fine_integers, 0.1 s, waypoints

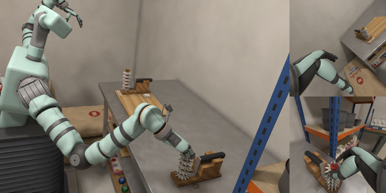R 595 -609 134, 61 15 -78, 24 -97 0, 20, tips 13 17 105, 13 62 106, 5 36 62. L 330 453 374, 0 0 -100, -100 0 0, 81, tips 13 10 103, 18 -89 104, 3 -89 105. Base. Camera 175 -1086 619, 39 82 -43, 92 -38 11
59497,-60866,13434,-28652,-3504,-10156,2003,1322,1675,10471,1315,6230,10570,524,3646,6175,33006,45289,37429,22199,-22220,-14,8060,1271,1028,10333,1784,-8898,10428,341,-8947,10526,0,0,0

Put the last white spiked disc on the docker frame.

59564,-60953,13501,-28570,-3486,-10338,2074,1222,1671,10471,1311,6176,10570,536,3644,6219,33003,45271,37435,22204,-22225,-4,8060,1270,1027,10333,1784,-8898,10428,340,-8946,10526,-52,43,2
